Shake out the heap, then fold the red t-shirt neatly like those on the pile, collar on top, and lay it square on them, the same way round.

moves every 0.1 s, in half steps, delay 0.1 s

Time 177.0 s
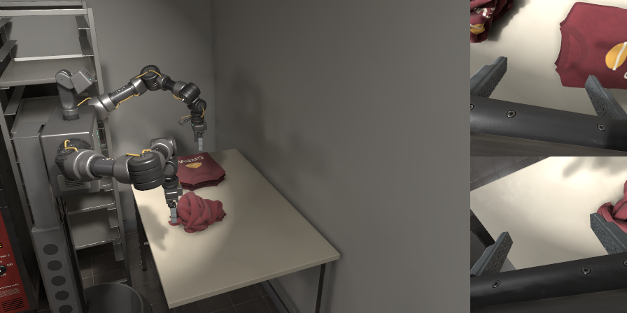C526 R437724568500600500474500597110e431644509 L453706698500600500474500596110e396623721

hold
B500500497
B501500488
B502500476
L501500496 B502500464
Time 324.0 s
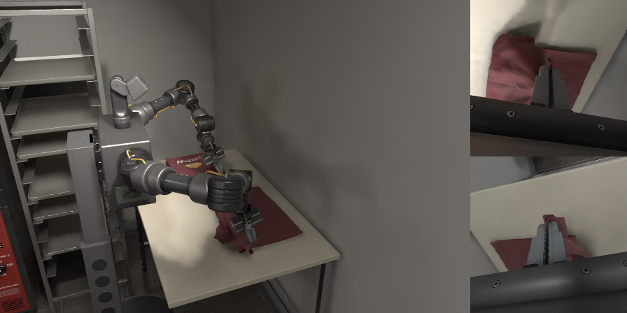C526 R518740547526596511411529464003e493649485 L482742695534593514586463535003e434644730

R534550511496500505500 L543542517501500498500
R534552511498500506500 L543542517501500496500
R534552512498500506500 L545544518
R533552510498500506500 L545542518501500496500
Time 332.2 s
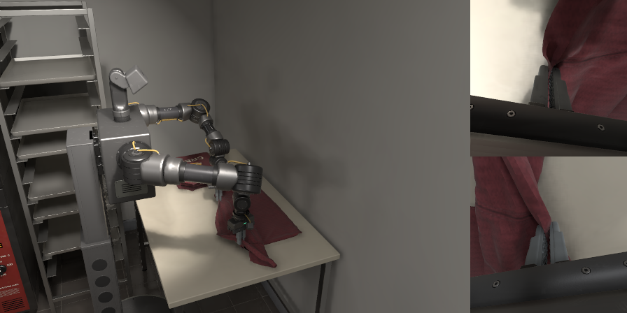C526 R507767580500600500421500439006e510661530 L480767667500600500598500521004e454661709

R500460500e499460502 L500462500e500460500
R500458500e499458502 L500460500e500458500
R500460500e499458502 L500460500e501458498
R498474499e499470504 L498472499e503468497
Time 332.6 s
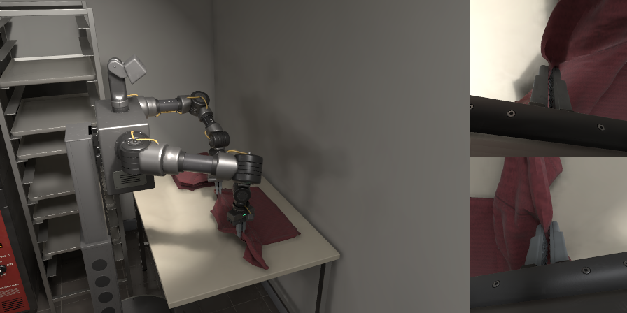C526 R507758580500600500421500439006e510652530 L480758667500600500598500521004e454651709

Le501488498
R500498500
L502500501
hold
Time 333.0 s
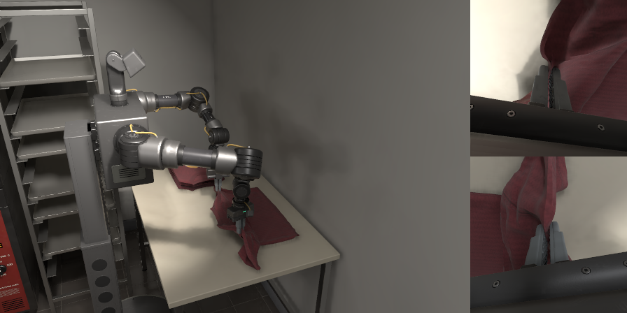C526 R506754580500600500421500439006e510648531 L479754667500600500598500521004e454647709

R500498500
hold
hold
hold
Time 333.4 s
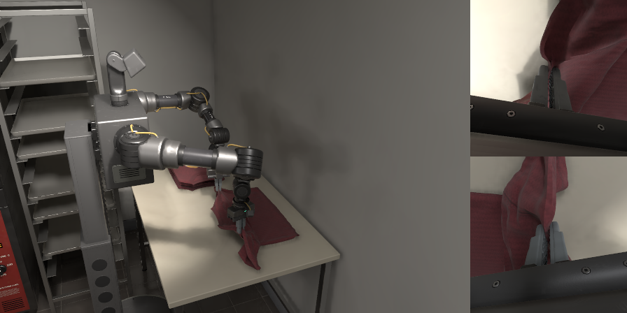C526 R507754580500600500421500439006e510648531 L480754667500600500598500521004e454647709

hold
R489498496500502500500 L486498498499498502500
R473496492499504502500 L469496493499496502500
R458494487497506503500 L452496487499494504500
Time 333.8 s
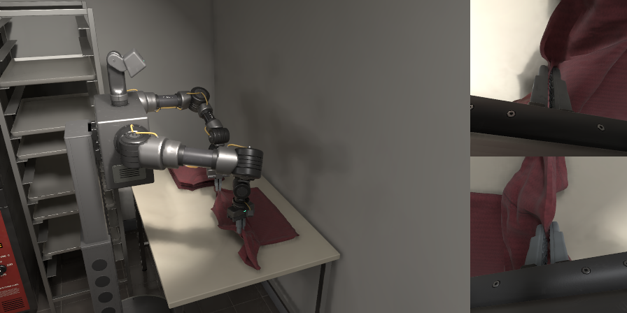C526 R506754580500600500420500440006e510648530 L479754667500600500598500522004e454647709

R450494485497506503500 L442496484499492504500
R446496486496506505500 L438496485498492506500
R446496486498508506500 L438498485498492506500
R446498484498508506500 L438498483498492506500e496502505
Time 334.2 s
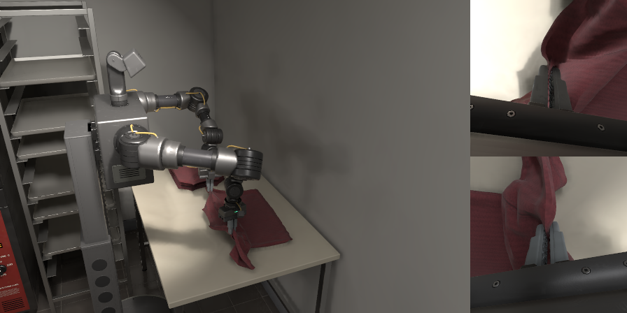C526 R498753577498600499418497443006e510649529 L469753665497600499597503526004e452648712

R446500484496508505500 L438498483498492506500
R445500483496506505500 L436498483498492506500
R444498485498506506500 L436500485498494506500
R444498485498506506500e498508506 L436502485498496506500
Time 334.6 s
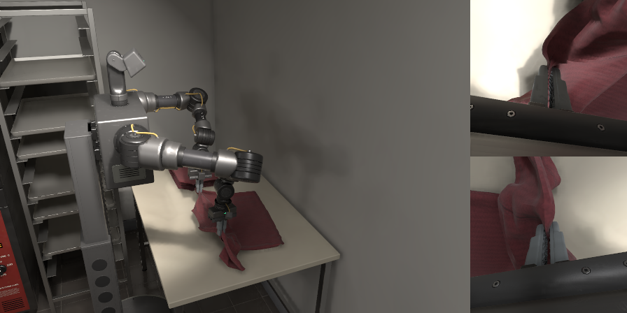C526 R485753574493600497415493448006e510651529 L454752661493600497594507532004e451650713

R446502486496504505500e501508511 L438502483498500506500
R446504484496502505500e498516512 L438504483496502505500
R445506483496502507500e498518512 L438506483496504507500
R444506485498504508500e495518515 L438506483498504508500
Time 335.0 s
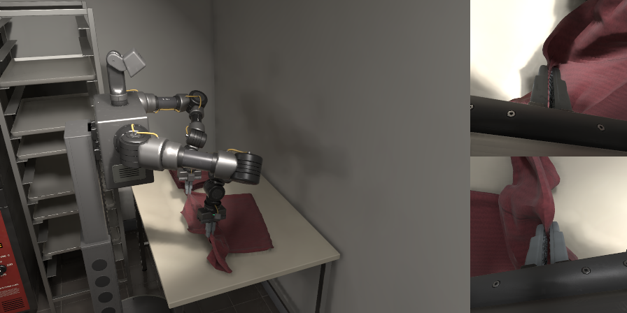C526 R473753570490599495413489451006e509653530 L440753657490599495594511533004e450653713

R445508487498504506500e498520512 L441506482498502506500
R444510485496502505490 L438510483498502506500
R444510485496502505500 L438510483496502507500
R446510486498502506500 L438512483496502507500
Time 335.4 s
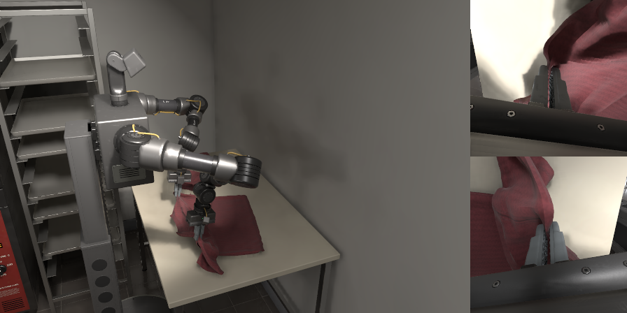C526 R462755568486599494413485453006e509658534 L429754654486599494594515531004e450659711

R447510488498502506500 L442512484498502506500e504530480
R459508490496502505500 L456508487499502504500
R475506492 L473504492499502502500
R489504496 L487502496
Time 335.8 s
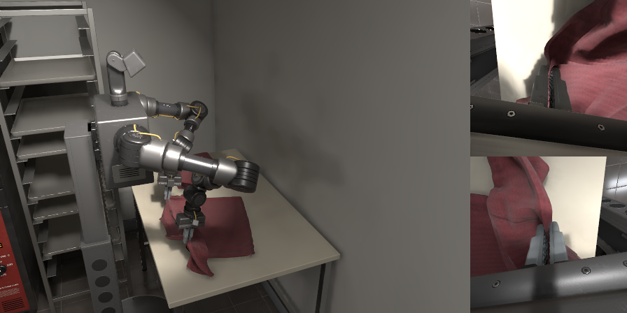C526 R450757565482598492413480455005e508664537 L415757651481598492593520529004e450665708

hold
hold
hold
hold
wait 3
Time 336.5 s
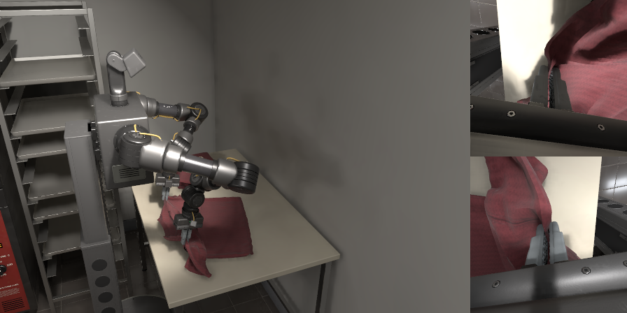C526 R449757565481598492413480455005e507665538 L414757650481598492594521528004e451666707

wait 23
R487500494499500502500 L489500495499500502500
R474500488499500504500 L476500489497500503500
R463502483498498506500 L463502484496502505500
R456504480497496510500 L456506480496504507500
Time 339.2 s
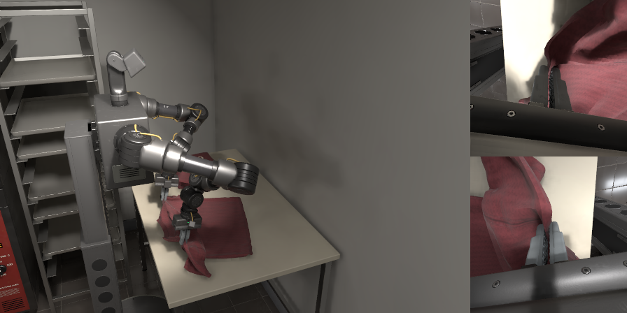C526 R446758564480598492413478455005e507667538 L411757649480598491593522528004e450668707

R456512480496496511500 L456512480495504509500
R463520483496496511500 L463520483495504511500
R482534490498498506500e484540478 L482534490498502506500e475544505
R498546499501500498500e480548471 L498546499501500498500e467550511
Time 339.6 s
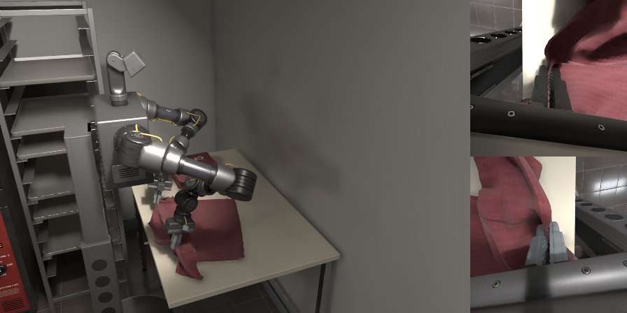C526 R437760560473596489416471453005e505673537 L402760645473596489593529525004e449675705

R510548503502500494500e481542473 L509550505502500494500e467544513
R513546504e486530479 L513546506
R511536505503500497500e490518486 L511534505501500496500
R509522505e494510492 L509520505
